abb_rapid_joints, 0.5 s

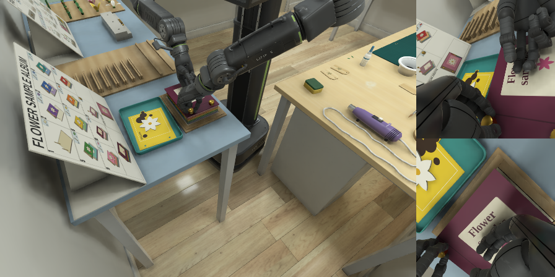R joints 61 16 -88 98 -124 48 8, 449 165 886, 23 95 -21, -5 -21 -98, 18, tips 13 24 104, 20 55 105, 6 54 105, -8 34 56, -18 33 50. L joints 97 56 -127 99 111 -25 -33, 504 226 859, -1 2 -100, -54 84 2, 10, tips 16 -30 104, 19 -51 104, 5 -52 104, -8 -36 47, -18 -35 43. Torso joints 725. Base. Camera 845 656 1368, -45 -46 -77, -72 69 1
T_ROB_R: MoveAbsJ [61.3,15.6,-87.8,98.2,-123.8,48.0,8.3], vmax, fine, tool0;
T_ROB_R: g_MoveTo 17.6;
T_ROB_R: Set_thumb [12.7,24.3,104.4];
T_ROB_R: Set_index [19.6,54.8,105.4];
T_ROB_R: Set_middle [5.5,54.0,104.7];
T_ROB_R: Set_ring [-8.4,34.0,55.8];
T_ROB_R: Set_little [-17.6,33.2,49.7];
T_ROB_L: MoveAbsJ [96.9,56.5,-127.2,99.1,110.7,-25.2,-33.0], vmax, fine, tool0;
T_ROB_L: g_MoveTo 9.6;
T_ROB_L: Set_thumb [15.5,-29.7,104.0];
T_ROB_L: Set_index [19.2,-51.3,104.1];
T_ROB_L: Set_middle [5.0,-52.4,104.4];
T_ROB_L: Set_ring [-8.3,-35.8,46.9];
T_ROB_L: Set_little [-18.3,-34.7,42.8];
Set_torso [725.4];
Set_base [0.0,0.0,0.0];

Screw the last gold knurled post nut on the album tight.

T_ROB_R: MoveAbsJ [60.9,15.9,-87.9,97.9,-124.0,47.1,7.9], vmax, fine, tool0;
T_ROB_R: g_MoveTo 21.9;
T_ROB_R: Set_thumb [12.8,24.6,104.4];
T_ROB_R: Set_middle [5.7,62.4,106.0];
T_ROB_R: Set_little [-17.9,33.2,49.5];
T_ROB_L: MoveAbsJ [82.7,40.2,-107.3,66.2,131.0,-78.5,-112.0], vmax, fine, tool0;
T_ROB_L: g_MoveTo 0.0;
T_ROB_L: Set_thumb [10.4,-38.3,100.8];
T_ROB_L: Set_index [19.5,-51.0,104.0];
T_ROB_L: Set_middle [5.0,-50.5,103.4];
T_ROB_L: Set_ring [-8.4,-35.2,47.5];
T_ROB_L: Set_little [-17.7,-33.9,43.5];
Set_torso [724.2];
Set_base [0.1,0.0,0.0];
